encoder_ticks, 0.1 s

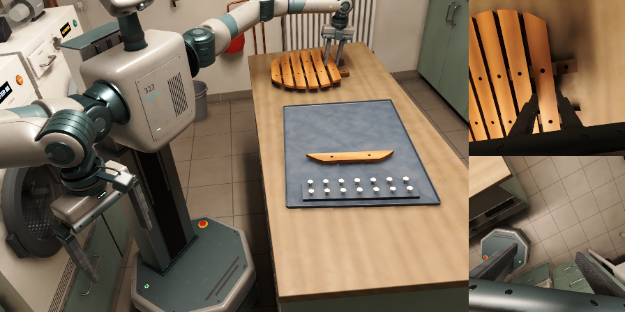R joints -4 113 17 123 -64 87 -143, 402 -450 243, 0 0 -100, 0 -100 0, 128. L joints 81 96 -89 64 -86 93 90, 294 855 45, -13 -9 -99, 84 52 -16, 39. Torso joints 667. Base. Camera 901 -672 791, -51 62 -60, 82 56 -12
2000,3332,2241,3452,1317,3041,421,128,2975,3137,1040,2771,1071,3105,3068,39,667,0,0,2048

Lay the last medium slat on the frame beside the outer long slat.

1999,3333,2242,3451,1317,3040,421,128,2975,3138,1039,2770,1072,3104,3066,25,667,0,0,2048
